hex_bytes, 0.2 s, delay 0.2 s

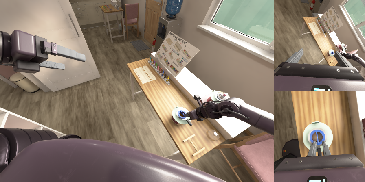R 353 631 273, -10 95 31, 93 -1 36, 20. L -217 193 263, 47 69 55, 88 -44 -21, 110. Base. Camera 769, 0 80 60, 100 0 0

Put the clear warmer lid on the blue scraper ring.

7408907B27608489C6D1D804803807800800800000800800800
